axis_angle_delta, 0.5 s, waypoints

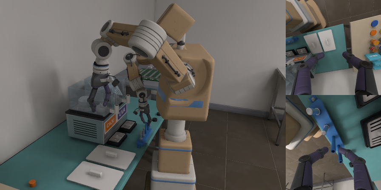R 186 -219 111, -15 -15 -98, 71 -71 0, 26, tips 0 -21 146, 0 21 146. L 347 331 474, 8 -4 -100, 42 91 0, 48, tips 0 33 146, 0 -32 146. Base. Camera 106 1172 868, 7 -93 -37, -100 -9 3

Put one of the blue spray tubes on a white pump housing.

right position: 0.0 0.0 -1.6; rotation: -0.58 -0.29 -0.76 0.4; gripper: 2.6; thumb: 0.0 0.0 0.0; index: 0.0 0.1 0.0
left position: 0.0 0.0 0.0; rotation: 1.00 0.03 0.01 0.1; gripper: 4.9; thumb: 0.0 0.0 -0.1; index: 0.0 0.0 0.0
base: 0.0 0.0 0.0
